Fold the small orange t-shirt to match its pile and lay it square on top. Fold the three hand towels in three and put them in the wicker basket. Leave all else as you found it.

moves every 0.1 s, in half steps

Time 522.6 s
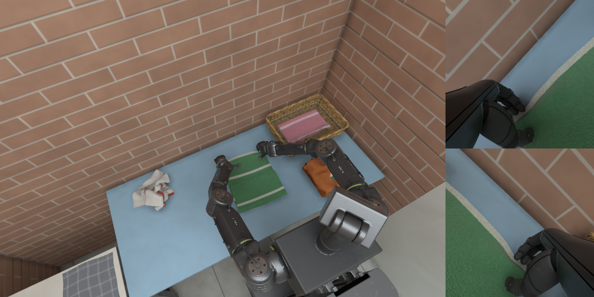C558 R530828443499600502459497591028t513520604i518560605m503562605r490558602l477560592e594743390 L475828425498600503529504404026t513478603i518441604m503437604r489439602l476438591e475746337

R508504483t500499500i500499500l500497500 L507504481t500501500i500501500r500505500l500505500 B507500500
R508506483i500499500m500498500r500497500l500497500 L505506482m500503500r500504500l500504500 B506500500
R507506486m500498500 L506506484r500503500l501503500 B505500500
R507504486 L506504484t500502501 B505500500
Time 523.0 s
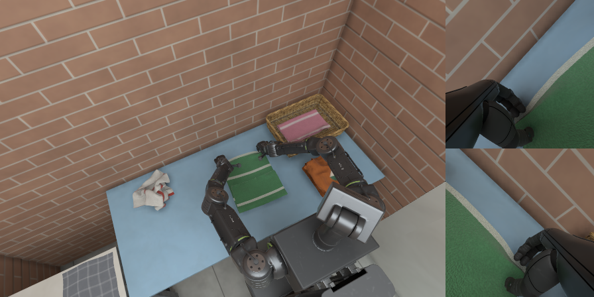C558 R530828443499600502459497591026t513520604i518559605m503559605r490554602l477556592e595742392 L474828425498600504529504404024t513478603i518442604m503441605r489445602l476443591e471745338

R506504489 L505504487 B504500500
R505504491 L504506489t500503501 B503500500
R503504492t500498501 L504506489i500500501r500501500l500501500 B502500500
hold
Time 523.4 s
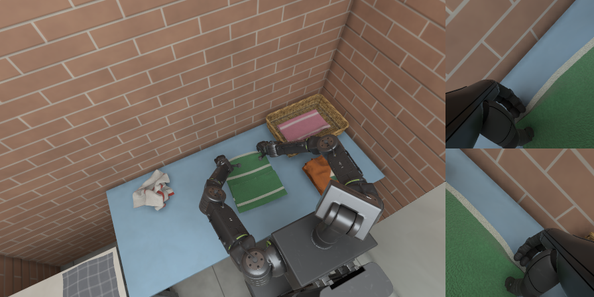C558 R530828443499600502459497591026t513520604i518558605m503558605r490554602l477556592e596742394 L475828425499600504529504404024t513478603i518442605m503441605r489446602l477445591e469744339

R502504495
Rt500499500r500499500l500499500 Li500501500m500501500r500501500
Ll500501500
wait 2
R499502498t500498501 L501502497
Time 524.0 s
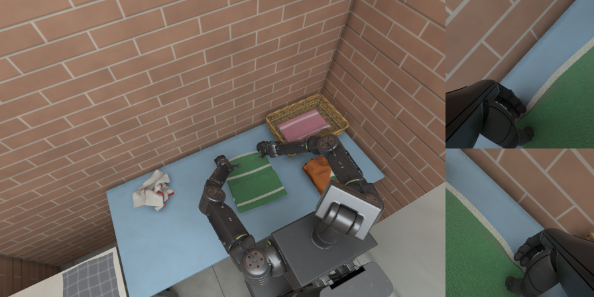C558 R530828443499600502459497591025t513521604i518558605m503558605r490553602l477555592e596742394 L475828424499600504529504404023t513478603i518443605m503442605r489447602l477446591e469744339

R499504498497500499500 L499504498497500499500
R499504498496500497500 L499508498495500498500
R501506497496500497500i500499500 L501508497492500497500
R501506497496500497500l500499500 L501508497
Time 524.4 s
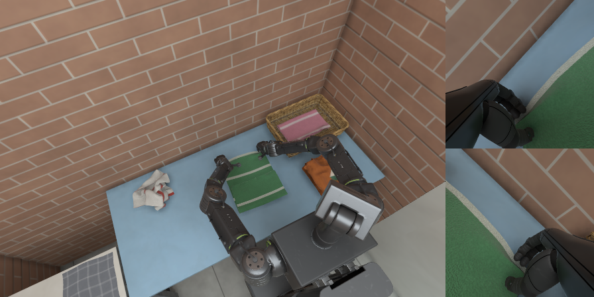C558 R530828443500600501459499591025t513521604i518558605m503558605r490553602l477555592e596742394 L475828425499600501529501404023t513479604i517443605m503442605r489448602l477446591e470744339

Rm500499500
Rr500499500
R501506497
Rt500499500
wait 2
R501508497t500505499i500496500m500498500 Lt500496499i500503499m500501500
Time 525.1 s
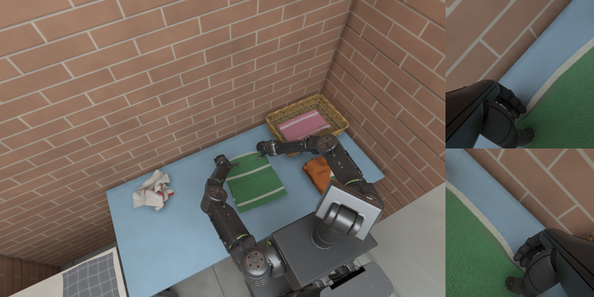C558 R530828443500600500459500591024t513521604i518558605m503558605r490552602l477554592e595742394 L475828425500600500529500404023t513479604i517443605m503443604r489448602l477446591e470744340

Rt501514496i500492498m500496499 L501508493t501487497i500507498m500504499
R502506495t502523493i500487497m500493499 Lt502478493i500512496m500506498
R504506494t502522492i499487496m500493498r500499500l500499500 L500508491t502478493i500512497m500506499r500501500l500501500
R504506494t502515494m500494499r500498500l500498500 L501506493t502484494m500505499r500502500l500502500
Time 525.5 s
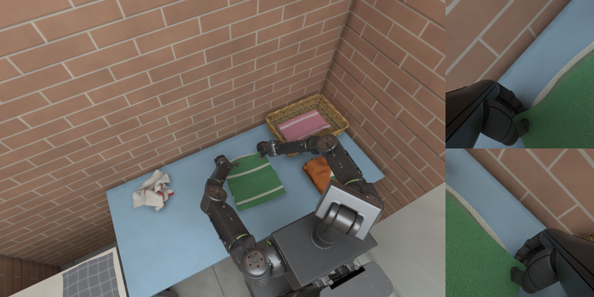C558 R530828443500600500459500591004t514535601i517550603m503552603r490551602l476553592e595742394 L475828424500600500529500404004t514466601i518450603m503447603r489448602l477447591e470744340

R504506494t502513495i499490497m500494499r500497500l500497500 L502506490i499509498m500505500r500503500l500503500
R504506494t502513494r500497500l500497500 Lt501486494i499510497m500506499r500504500l500504500
R504506494t502514494i500489497m500495499r500497500l500497500 L502508490i499511496r500504500
R503506492t502515493i500488496m501494498r500497500l500497500 Lt502486494i500512496m500505499r500504500l500503500
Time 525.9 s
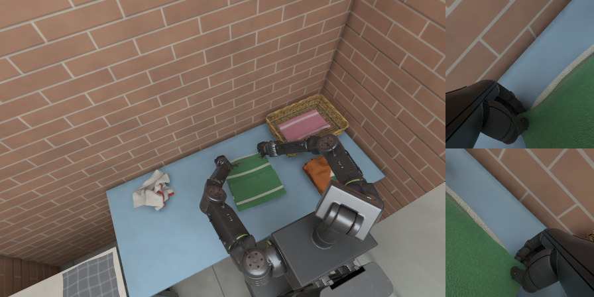C558 R530828442500600500459500591002t513535601i517550604m503549604r490548602l476550592e596742394 L475828424500600500529500404001t513464601i517450604m503451603r489452602l477451591e469744339

R503508492m501494499l500497500 L502508490t502485493i500513496l500502500
Rt502516493i500487496r500498500 Ll500502500
R502506495 Lt502484493i499514496m501505499r500502500l500502500
Rt502517492i499487495m500494498r500498500l501498500 Li499514495l500502500
Rt502518492i499486495m500493498 Lt502483492m500505498r500502500l500502500
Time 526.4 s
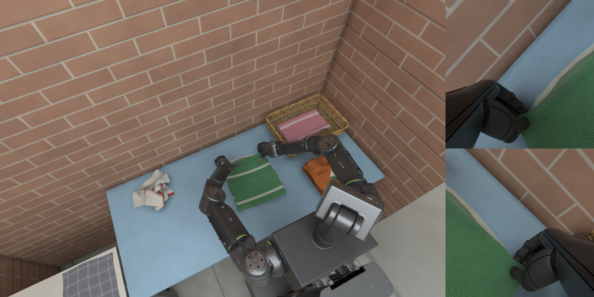C558 R530828442500600500459500591001t514535602i518549605m504548604r490545602l477547592e596742394 L475828423500600500529500404000t514464602i518451605m504453604r489455602l477454591e469744339

Rr500498500l500498500 Lt502482492i499515495m500506498r500502500l500502500
R501508497 L502508495
Rt501519491i498485494m500493497l500498500 Li498515494
Rr500499500 Lt501481491i498516494m500506498r500502500l500502500
Lt501480490m500507497
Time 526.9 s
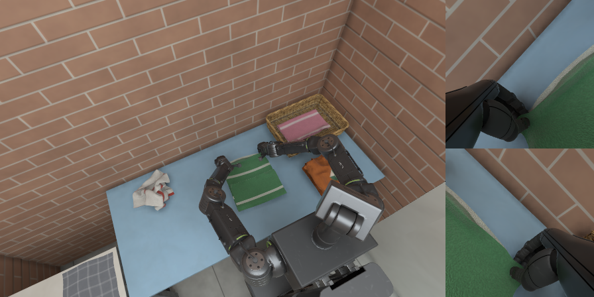C558 R530828442500600500459500591001t513535602i517549605m503548605r490543602l477544592e596742394 L475828423500600500529500404000t514465602i519452606m503454605r489458602l477456591e469744339

hold
L502510495i497516493r500501500l500501500
Lr500501500
hold
hold
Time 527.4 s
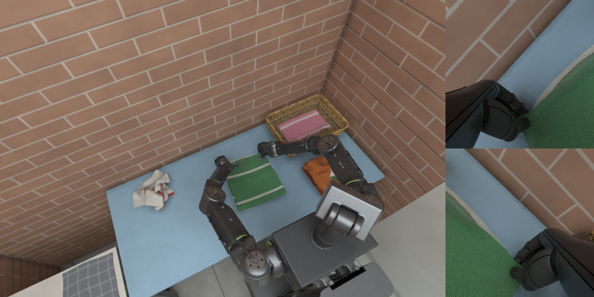C558 R530828442500600500459500591001t513535602i517549605m503548605r490543602l477544592e596742394 L475828423500600500529500404000t514464602i518452606m503455604r489459602l477457591e469744339

R504494494503500501500 L500496491500500500500
R505480491505500502500 L503480488503502501500e470490483
R507458486509500505500 L506458480508502503500
R510440475511500506500m501493497 L509438472513502505500
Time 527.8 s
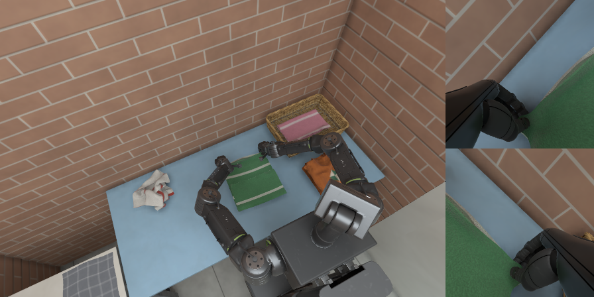C558 R531824441499600503459496591000t513535602i516548605m503547605r490543602l477544592e600740395 L476824422499600503528503404000t514464602i518452606m503455604r489460602l477457591e465742337

R515430462514500507500t503520490i500485494r500499500 L514430458516502506500
R517432452515500508500e555466505 L518432449517502503500
R520442444515500508500 L519442442517500503500
R523452436514500507500i500485494 L521452437517500503500
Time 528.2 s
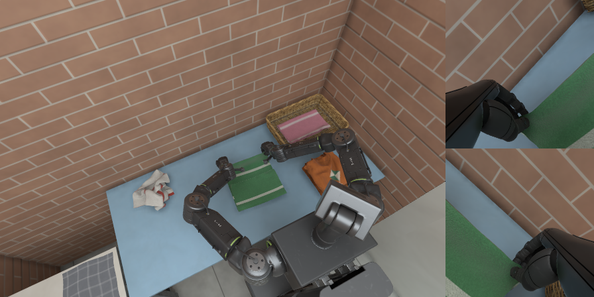C558 R534812433494599513459486590000t513535602i517548605m504546604r490542602l477544592e610735396 L478812414496599513527514405000t514464602i518452606m503455604r489460602l477457591e454736329

R526464428514500507500l500499500 L524464429515500504500e456488452
R526472424514500507500 L526472424515500504500e461494454
R529480420514500507500 L529480420515500504500t502480490e465500454
R528488418514500507500m500493497 L530488418515500504500e470510455
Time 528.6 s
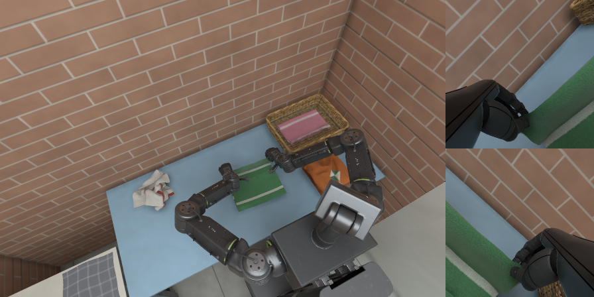C558 R538807421490597521460477589000t513535602i517548605m504546605r490542602l477543592e618735394 L483807401493597522527523407000t514464602i518452606m503455604r489460602l477457591e446736321

R528498418513500505500 L530498418512500503500i498517493e476516458
R528510418511500506500 L528510418512500503500e482524462
R529524420511500504500 L526524419511500504500e486528465
R528534423511500504500i499484494 L527534421511500504500e493534470
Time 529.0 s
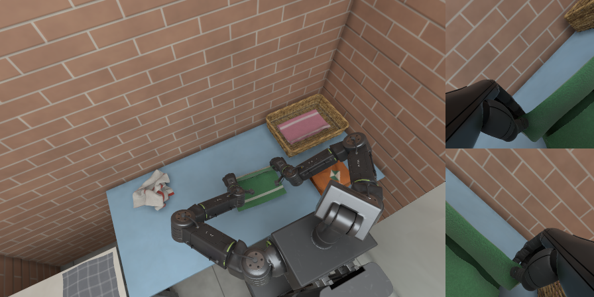C558 R542808407487595528461469587000t513535602i517548605m503546605r490542602l477543592e622739393 L487808388491595530526531409000t512464602i514451606m502455604r489460602l477457591e443740314

R527540426511500504500 L526540424510500502500l500501500
R523544427509500505500t503520490e530582464 L526544428510500502500
R520544435509500505500t503521490r500499500e553610438 L522546434510500502500
R520544444509500505500e560614425 L519544442510500502500e504546471
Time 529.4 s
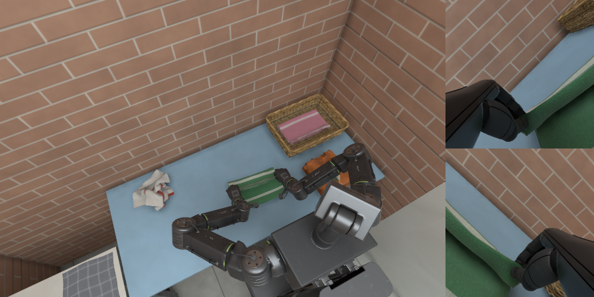C558 R546815396485593533462463585000t513535602i513548606m503546605r490541602l477543592e626751387 L491815377490593535526537411000t513464602i514451606m502455605r489460602l476458591e442747309

R521540459508502503500l500499500e545584437 L516538455e504544471
R517534470508500503500m501493497e529554453 L512532465505500502500e505538473
R509522482i503483493e515528475 Le503522483
R505512491503500501500 L502512490
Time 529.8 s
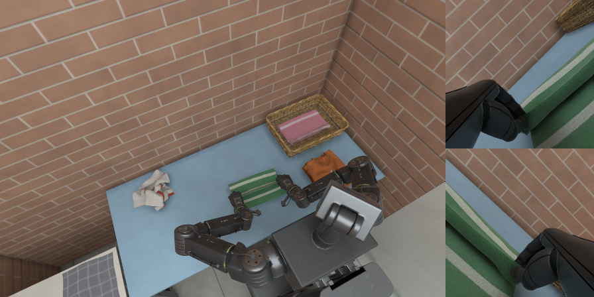C558 R548820391483592537462460583000t513535603i514548606m504546605r490541602l477542592e632763378 L493820372489592538526540412000t513464602i514451606m502455605r489460602l476458591e443754305

hold
hold
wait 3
R499502498 L500502500
L499504503
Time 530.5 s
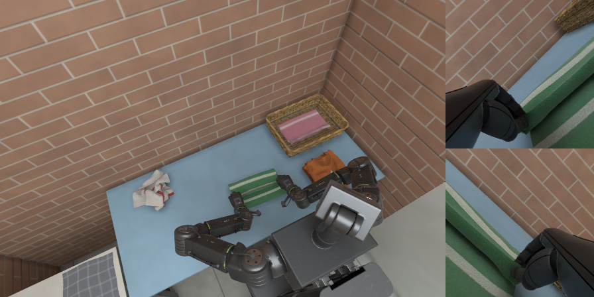C558 R548820391483591537463460584000t513535603i514548606m504546605r490541602l477542592e632764378 L493820371489592538526540412000t513464602i514451606m502455605r489460602l476458591e443754304

hold
R500502500
hold
hold
R501502497497500499500t503519491i503484494m500494497r499501500l500501500 L501502497498500501500t503482491i503516493r500499500l500499500
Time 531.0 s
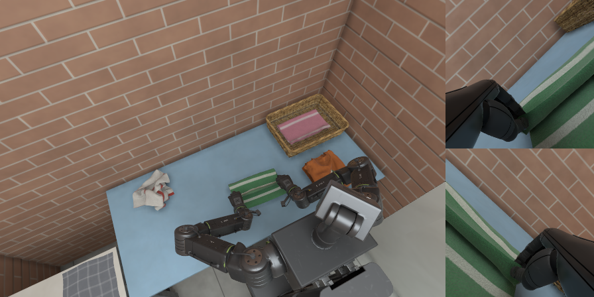C558 R548820391483592537463460584000t513535603i514548606m504546605r490541602l477542592e632764378 L493820372489592538526540412000t513464602i514451606m502455605r489460602l476458591e444754304

R500504496t501508497i503491497m500499499r499506501l499505500e506504493 L501504497497500499500t502492497i503509496m501500499r500494500l499494501
R502504495495500498500t500495501i503502499m500506500r500510500l499509500e508506489 L502504495496500500500t500506501i502498499m501494500r500487501l500490501
R502504495495500498500t498489502i500506499m500509500r500513501l500511500e510508489 L502504495495500498500t498512502i500494499m501491500r500491500l501490500
R502504495495500498500t497488502i500506499m500509500r500510500l500508500e507506492 L502504495t497514502m501491500r500492500l501491500
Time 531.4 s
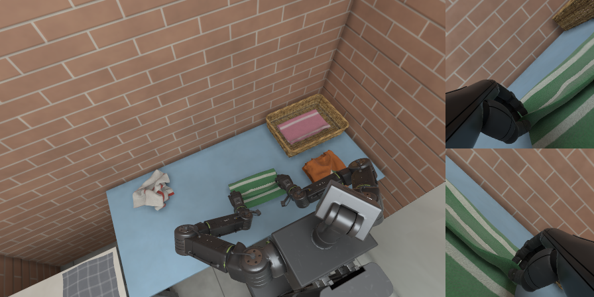C558 R548821391485593534462463585010t514529604i518552605m503552605r489552603l476551592e633765376 L493821371490593536526537411010t513471604i517448605m503448605r489449603l477449592e444754305

R499504494495500498500t498490501m500505500l500507500e507508490 L502504495495500498500i500495500m500495501r500495499
R500504496496500497500t499497500i500502500l500504500e507508490 Lt499503501i500498501m500499501r500496500l500496500
R500504496496500497500e507508490 L502504495496500500500
Rm500499500 L503502496497500499500i500501500
